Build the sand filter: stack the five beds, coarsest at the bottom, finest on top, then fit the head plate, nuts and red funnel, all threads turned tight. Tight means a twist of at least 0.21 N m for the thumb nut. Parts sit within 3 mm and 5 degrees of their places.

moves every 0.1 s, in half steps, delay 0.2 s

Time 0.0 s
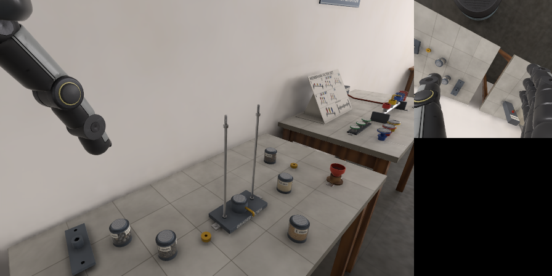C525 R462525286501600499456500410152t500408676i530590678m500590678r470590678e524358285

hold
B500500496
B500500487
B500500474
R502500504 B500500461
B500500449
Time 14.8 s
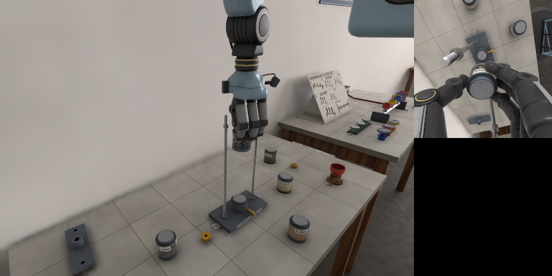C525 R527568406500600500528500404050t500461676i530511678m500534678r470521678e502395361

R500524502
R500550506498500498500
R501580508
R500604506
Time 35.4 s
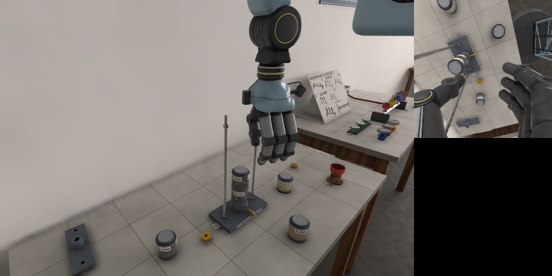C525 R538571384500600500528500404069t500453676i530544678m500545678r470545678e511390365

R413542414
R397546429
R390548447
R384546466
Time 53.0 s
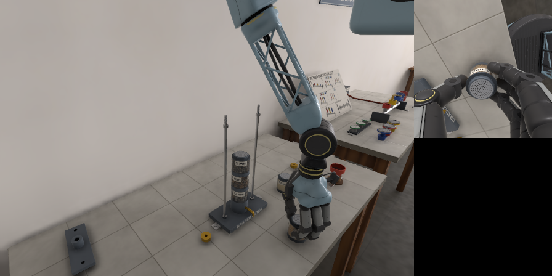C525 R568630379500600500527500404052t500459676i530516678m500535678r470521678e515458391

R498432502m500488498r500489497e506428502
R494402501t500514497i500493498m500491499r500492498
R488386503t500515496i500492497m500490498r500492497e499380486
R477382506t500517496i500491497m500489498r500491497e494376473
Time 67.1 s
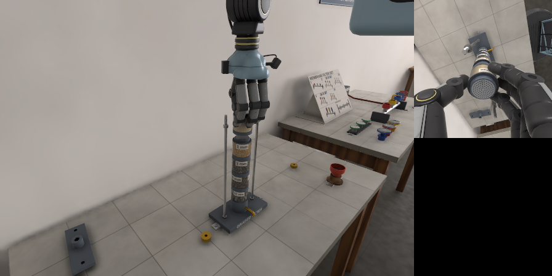C525 R527557407500600500528500404050t500463675i530517677m500536678r470521678e498389351

R500520500e497518512
R500516500
hold
hold
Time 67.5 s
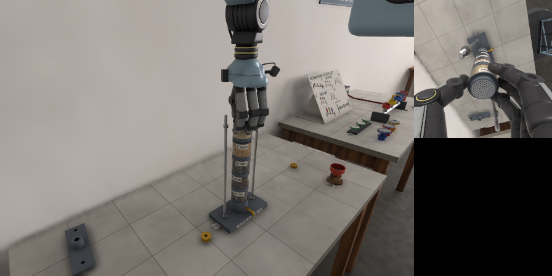C525 R527562407500600499528499404050t500463675i530517677m500536678r470521678e497394354

hold
Ri500492498
R500502500t500514497i500494499m500490498r500493498
Rt500505499i500498499m500497499r500497499
Rt500499500i500500499m500501500r500501500
Ri500501500
Rt500499500i500501500m500501500r500501500
Ri500501500m500501500r500501500
Rt500497500i500504500m500503500r500503500
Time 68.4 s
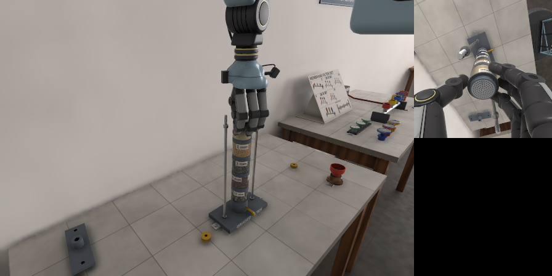C525 R527562407500600499528499404054t500461675i530518677m500538678r470522678e497395354

Rt500493500i500511500m500507500r500510500
Rt500488500i500519500m500509500r500519500
Rt500488500i500525500m500510500r500523500
Rt500492500i500519501r500515500
Rt500497500m500503500
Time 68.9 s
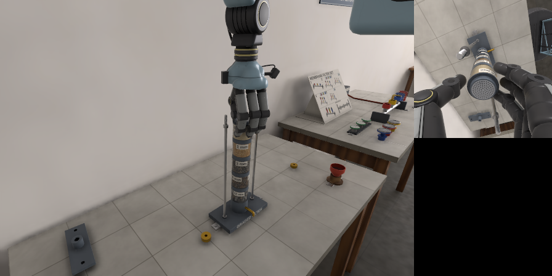C525 R527563407500600499528499404068t500454676i530531677m500545678r470535678e497395355

Rt500501500m500499500
Rt500502500i500501500m500498500
R502496500t500503500m500497500
R502474500m500497500
R502450498
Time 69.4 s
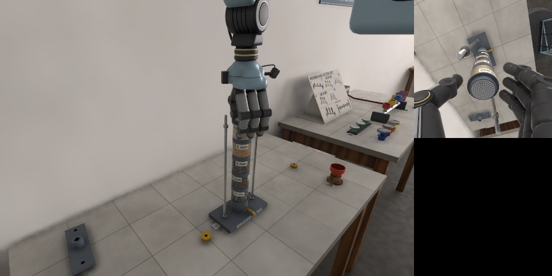C525 R527562407500600499528499404076t500449676i530546678m500548678r470545678e497395355

R507430491
R516428479
R536448457
R549474436498502500500
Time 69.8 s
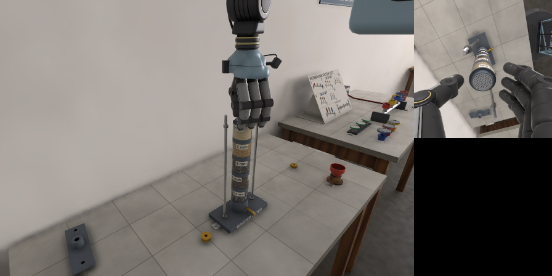C525 R528554407500600499528499404072t500451676i530546678m500546678r470545678e498388350

R547494418498504500500
R528506408500508500500
R486514406500514500500
R447520413498520500500
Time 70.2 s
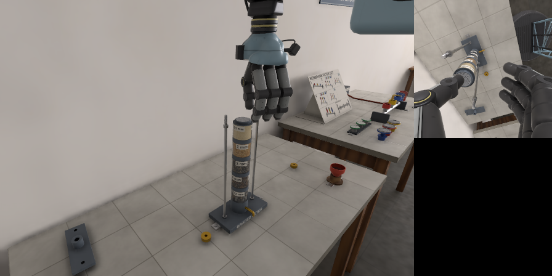C525 R536547395500600499527499404071t500451676i530546678m500546678r470545678e504378346

R410524426498524500500
R391528433500526498500e438520427
R381528438500528498500e434524420
R381528438500528500500e440524421
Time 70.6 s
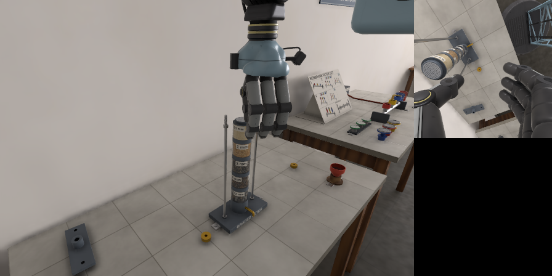C525 R527550378499600499514499401071t500451676i530546678m500546678r470545678e501375338

R378528444500528502500e444528423
R380532448500528502500
R375536458500528500500
R375542464500528500500
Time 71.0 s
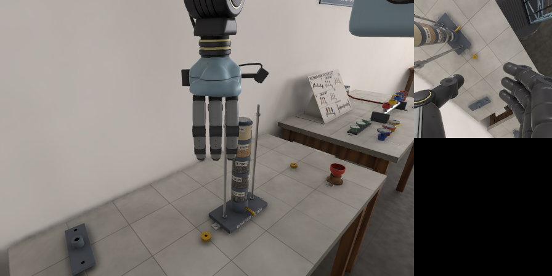C525 R503556365500600500494500400071t500451676i530546678m500546678r470545678e488381322

R373546477500530502500
R377550486500530502500
R378554500500530502500
R377556508500528502500
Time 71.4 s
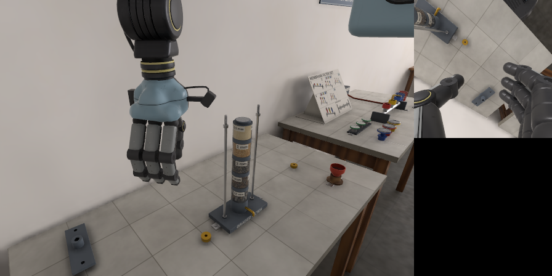C525 R481563358501600500477500403071t500451676i530546678m500546678r470545678e476392306

R378560518500528502500
R382562524502528502500
R385564529502528502500
R383564528502528502500
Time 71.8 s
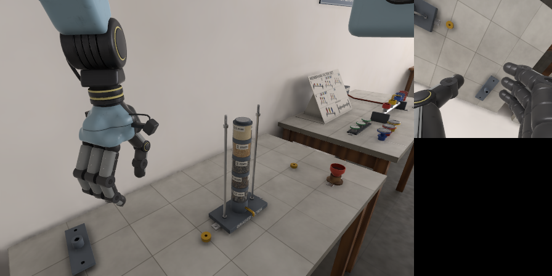C525 R453576359501600499455499411071t500451676i530546678m500546678r470545678e466410296

R383564528502528502500
R385566531502528502500
R395578527502528502500
R407590526502530504500
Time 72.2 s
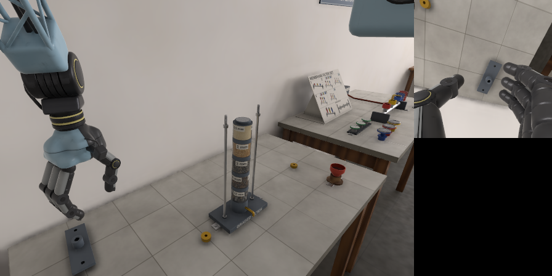C525 R429589364501600500438500421071t500451676i530546678m500546678r470545678e459434293

R434596521500528504500
R461594515500524504500
R483576509502518504500
R493552507502512504500
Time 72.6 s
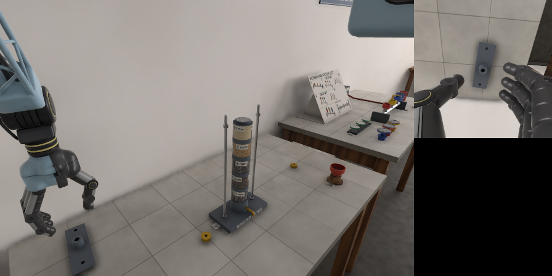C525 R411604367501600500425501434071t500451676i530546678m500546678r470545678e457460296

R500524506
hold
hold
hold
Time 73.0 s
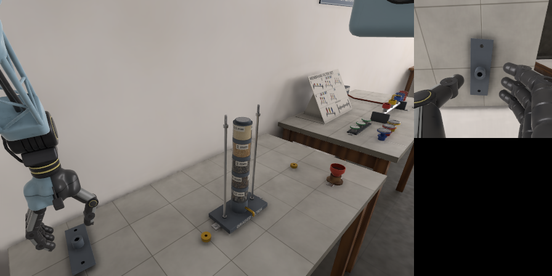C525 R407619369501600500418501443071t500451676i530546678m500546678r470545678e459472299

R500500502
hold
R501510506500502500500
R501530512
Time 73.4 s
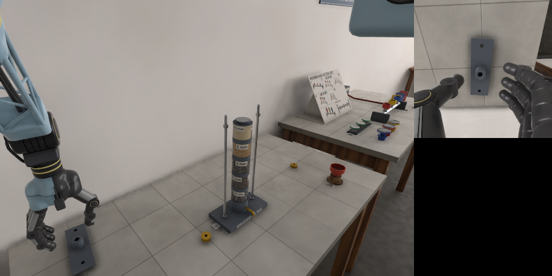C525 R408619369500600500418500443071t500451676i530546678m500546678r470545678e459471300

R503552514500502500500
R503566508
R502562504
R500552500
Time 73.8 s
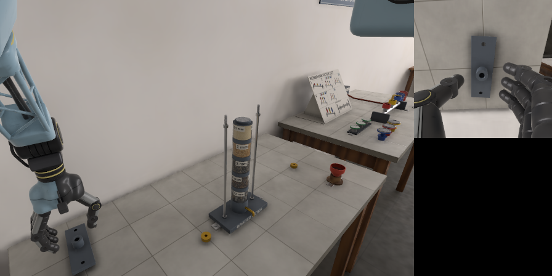C525 R408623370500600500417500444071t500451676i530546678m500546678r470545678e460477302

R498534500
hold
hold
hold
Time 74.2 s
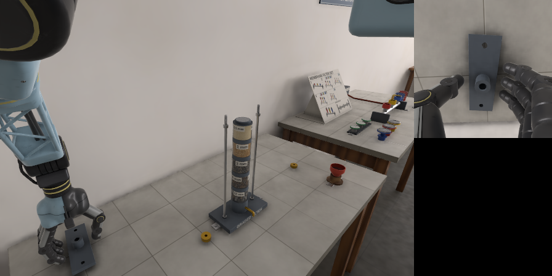C525 R408634371501600500417500444071t500451676i530546678m500546678r470545678e463488305

R502500500
hold
R500502500
R500502500
R502504500
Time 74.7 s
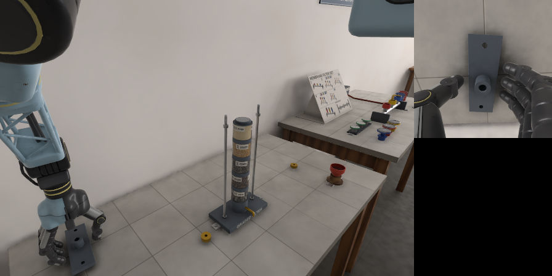C525 R408635371500600500417500444071t500451676i530546678m500546678r470545678e463488306

R502504500
R500506500e501500512
Re501494514
R500504502
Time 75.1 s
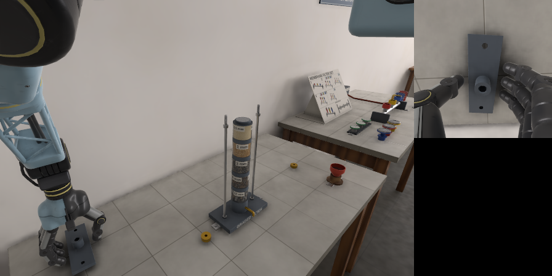C525 R408636371500600500417500444071t500451676i530546678m500546678r470545678e463488306

R500504500
R500504498
R500504500
R502506500
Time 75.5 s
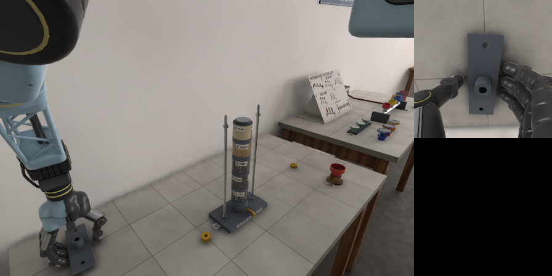C525 R408637371500600500417500444071t500451676i530546678m500546678r470545678e463488308

R502500500
hold
hold
hold
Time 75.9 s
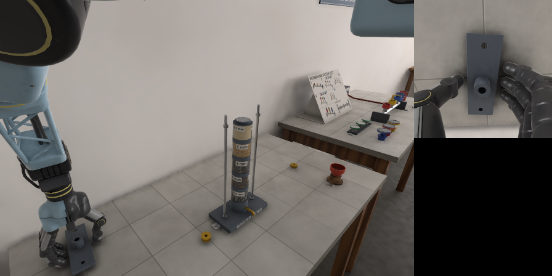C525 R408637371500600500417499444071t500451676i530545678m500545678r470545678e463488308

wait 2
R502498500
hold
R500498500
hold
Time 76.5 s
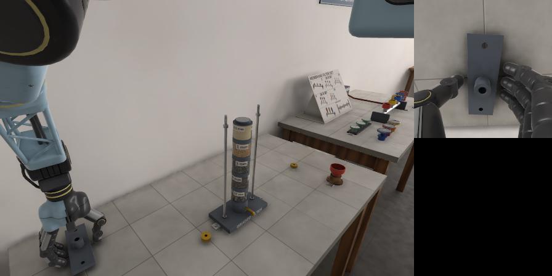C525 R408637371500600500417500444071t500451676i530545678m500545678r470545678e463488308

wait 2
Rt500503500i500497500m500497500r500497500
Rt500505500i500495500m500495500r500495500
Rm500495500
Rt500505500i500495500m500495500r500495500
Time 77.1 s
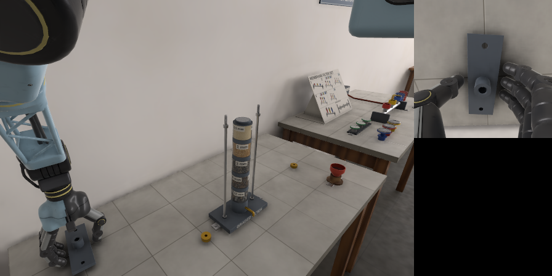C525 R408637371500600500417500444069t500452676i530545678m500545678r470545678e463488308

Rt500505500i500495500m500495500r500495500
Rt500505500i500495500m500495500r500495500
Rt500505500i500495500m500495500r500495500
Rt500505500i500495500m500495500r500495500
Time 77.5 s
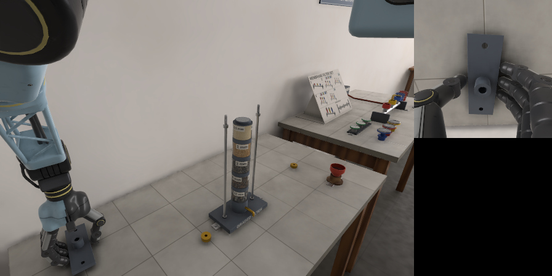C525 R408637371500600500417500444058t500458676i530539678m500539678r470539678e463488308

Rt500499500i500495500m500499500r500495500
Rt500505499i500498499m500498499r500498499
Rt500511498i500496499m500495499r500497499
Rt500517496i500495498m500493498r500495498
R500486500500496500500i500494499r500494499
R500462500500490500500i500492499m500492499r500492499
R502428500500484500500
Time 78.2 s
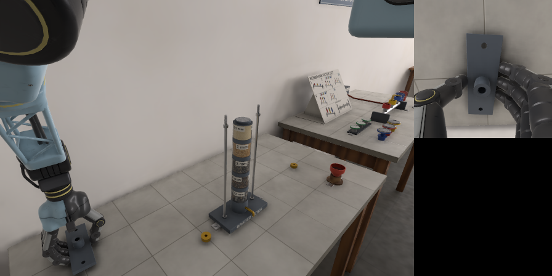C525 R408637371500600500417500444052t500461676i530536678m500535678r470536678e463488308

R508398503500476500500t500514497
R522382506500470500500i500492498m500491498
R541382511500466500500
R563390513500466498500
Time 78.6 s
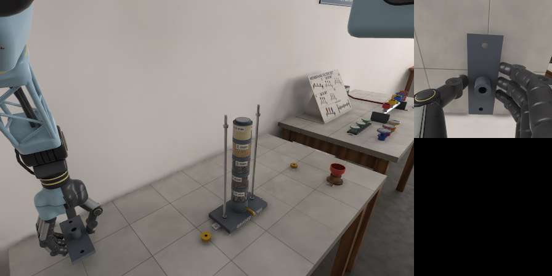C525 R408625371500600500424500435051t500461675i530536678m500536678r470536678e460475304

R581398519500466498500e503370512
R589402521500466498500
R594402524498466498500
R595402520498466496500
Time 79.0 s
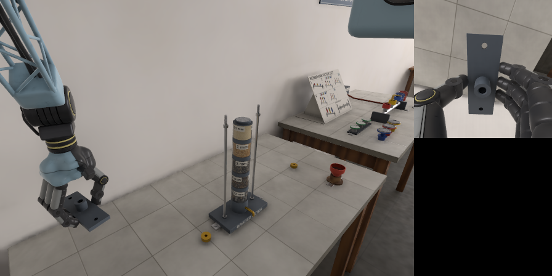C525 R419603373499600501442500419051t500461675i530535678m500535678r470535678e458449303

R595404522500466496500
R595406522500466498500
R594404524500466498500
R595404522498466498500
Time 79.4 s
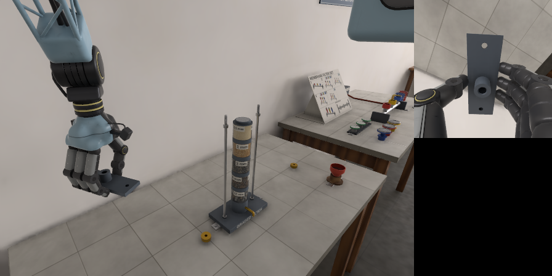C525 R436586377499600500460500408051t500461675i530535678m500535678r470535678e463424308

R595404520498466498500e552396528
R595406522500466498500e558398529
R597406522500466498500e562402525
R600410524500466498500e566408524
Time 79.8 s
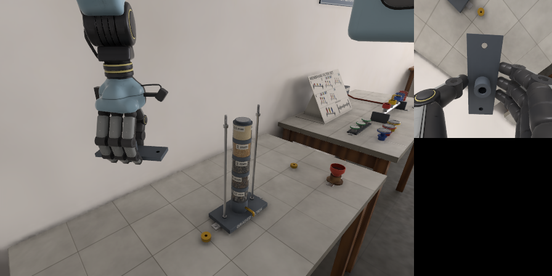C525 R457564381499600500486500401051t500461675i530535678m500535678r470535678e473402314

R604414525500464498500e570414526
R610426525498464498500e572422530
R618440528498462498500e575432540
R622462528500462498500e576444552
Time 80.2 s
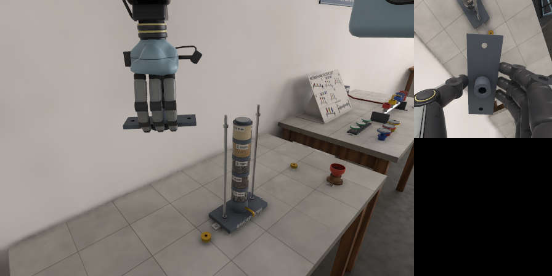C525 R476546385499600501511501401051t500461675i530535678m500535678r470535678e487382319

R624486528500464498500e573462566
R624504528500468498500
R618510528500470498500
R614510526500470498500
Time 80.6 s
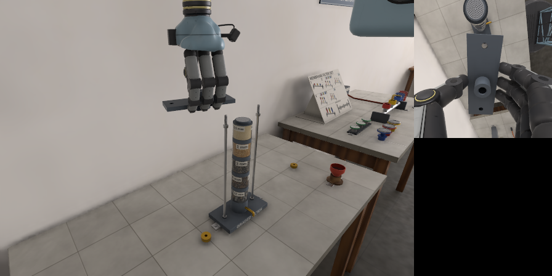C525 R500538391499600500537501407051t500461675i530535678m500535678r470535678e502369330

R606506523500472500500
R597502520500476500500
R575500516500482500500
R551498510498488498500
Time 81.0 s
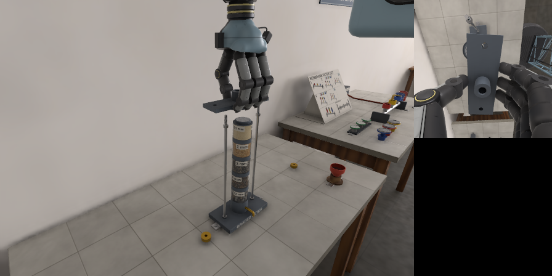C525 R523540396500600500556501417051t500461675i530535678m500535678r470535678e517366345

R524498504500494498500
hold
R500500500500500500500
hold
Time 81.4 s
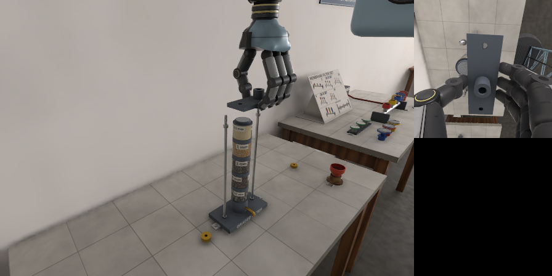C525 R535540398500600500564500423051t500461675i530535678m500535678r470535678e525365351

hold
R489498511
R476498524
R467500537498498500500
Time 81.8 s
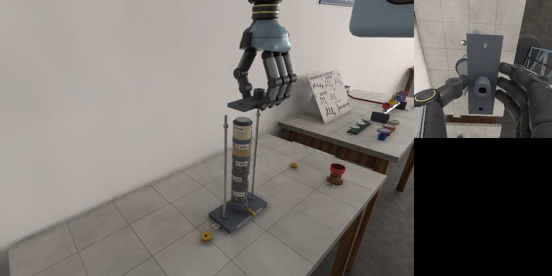C525 R535540398500600500564500423051t500461675i530535678m500535678r470535678e525365351

R467506539
R475516530
R484526519
R493530509
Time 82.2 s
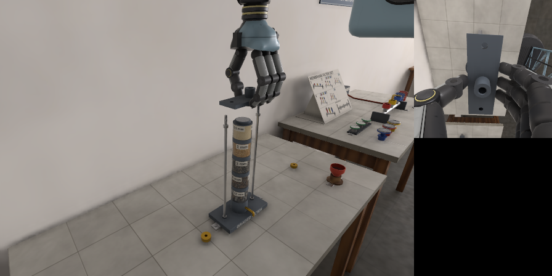C525 R529540405500600499565499424051t500461675i530535678m500535678r470535678e520369351

R496528504
R500516500
hold
R500498498
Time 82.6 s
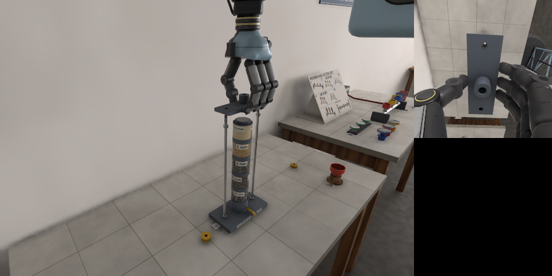C525 R527546407500600499565499424051t500461675i530535678m500535678r470535678e518374355

hold
R500500500
R500500500
R500502500500502500500
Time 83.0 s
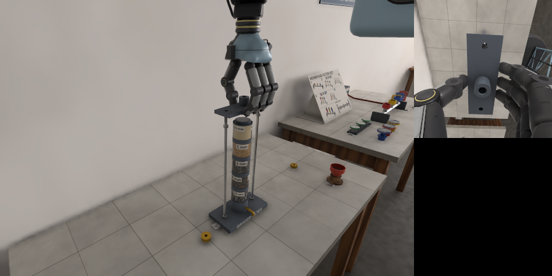C525 R527547407500600499565499424051t500461675i530535678m500535678r470535678e518374356

R498506500
R500508500e505504510
R500510500
R502510500
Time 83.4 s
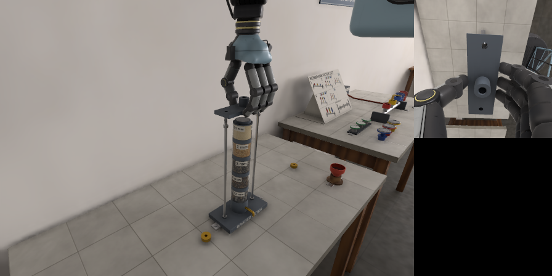C525 R527547407500600499564499423051t500461675i530535678m500535678r470535678e518375356

R500510498
R500510498
R500510500
R502508500
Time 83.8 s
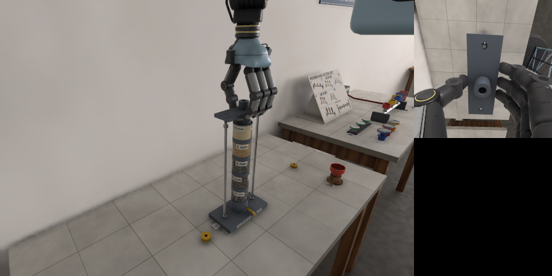C525 R527550407500600499564499423051t500461675i530535678m500535678r470535678e518376358

R500504500
hold
hold
hold
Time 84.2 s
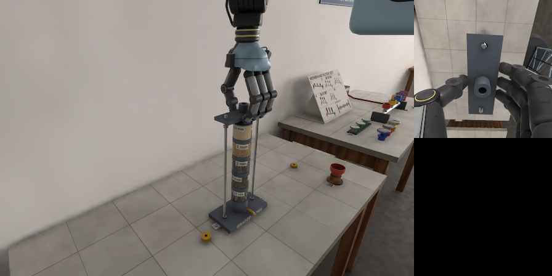C525 R527552407500600499564499423051t500461675i530535678m500535678r470535678e518377360

hold
R502500500
R500502500500498500500
R500506500
R500508500
R500510500
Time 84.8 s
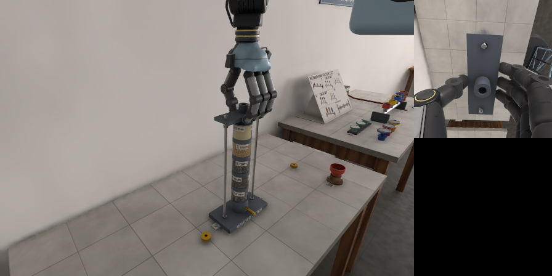C525 R527552407500600499564499423051t500461675i530535678m500535678r470535678e518377360

R500508500
R502508500
R502508500
R500506498
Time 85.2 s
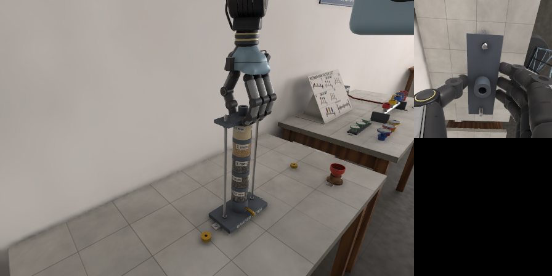C525 R527554407500600499565499424051t500461675i530535678m500535678r470535678e518379361

hold
hold
R500504500
R502506500i500495499m500493499r500494499
